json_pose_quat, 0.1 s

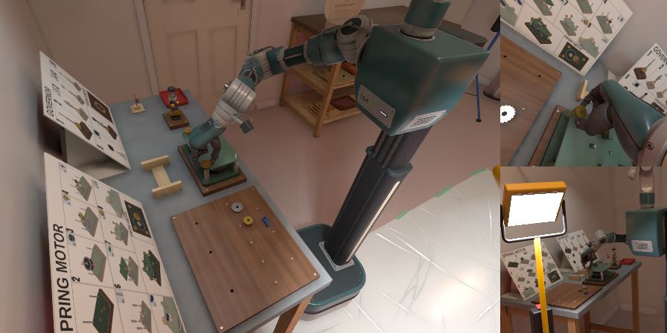R 528 -123 98, 1 0 -100, 100 5 1, 13, tips 15 28 124, 15 65 125, 7 45 62, -10 42 56, -22 42 51. Base. Camera 658 471 671, -30 -65 -70, -93 36 7
{"arm": {"position": [0.528, -0.123, 0.098], "rotation": [0.003, 0.688, 0.726, 0.001], "gripper": 0.013, "thumb": [0.015, 0.028, 0.124], "index": [0.015, 0.065, 0.125], "middle": [0.007, 0.045, 0.062], "ring": [-0.010, 0.042, 0.056], "little": [-0.022, 0.042, 0.051]}, "base": [0.000, 0.000, 0.000]}

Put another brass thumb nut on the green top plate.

{"arm": {"gripper": 0.019, "thumb": [0.013, 0.023, 0.124], "index": [0.017, 0.070, 0.125], "middle": [0.007, 0.045, 0.064], "ring": [-0.010, 0.041, 0.059], "little": [-0.022, 0.041, 0.052]}}
